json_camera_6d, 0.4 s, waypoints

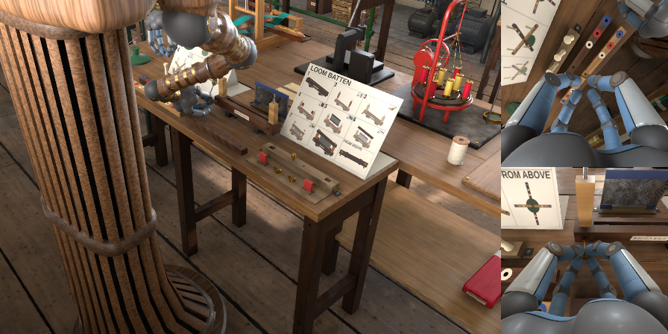R -181 -270 1968, 64 7 77, 22 94 -27, 10, tips 0 -14 177, 15 -1 177, 0 15 177, -14 0 177. L -362 -494 1978, -1 82 57, 55 48 -68, 23, tips 0 22 179, 21 0 178, 0 -21 178, -21 0 178. Base. Camera 1821, 1 -82 -57
{"right": {"position": [-0.181, -0.270, 1.968], "rotation": [0.739, -0.337, -0.583, 0.218, 0.939, -0.266], "gripper": 0.010, "thumb": [0.000, -0.014, 0.177], "index": [0.015, -0.001, 0.177], "middle": [0.000, 0.015, 0.177], "ring": [-0.014, 0.000, 0.177]}, "left": {"position": [-0.362, -0.494, 1.978], "rotation": [0.832, -0.308, 0.461, 0.554, 0.481, -0.679], "gripper": 0.023, "thumb": [0.000, 0.022, 0.179], "index": [0.021, 0.000, 0.178], "middle": [0.000, -0.021, 0.178], "ring": [-0.021, 0.000, 0.178]}, "base": [0.000, 0.000, 0.000]}

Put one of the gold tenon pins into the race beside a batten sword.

{"right": {"position": [-0.175, -0.270, 1.975], "rotation": [0.711, -0.337, -0.617, 0.245, 0.941, -0.232], "gripper": 0.000, "thumb": [0.001, 0.013, 0.158], "index": [-0.024, -0.004, 0.144], "middle": [-0.001, -0.025, 0.145], "ring": [0.023, 0.006, 0.149]}, "left": {"position": [-0.362, -0.494, 1.978], "rotation": [0.832, -0.308, 0.461, 0.554, 0.482, -0.679], "gripper": 0.024, "thumb": [0.000, 0.022, 0.178], "index": [0.021, 0.000, 0.179], "middle": [0.000, -0.022, 0.179], "ring": [-0.021, 0.000, 0.179]}, "base": [0.000, 0.000, 0.000]}
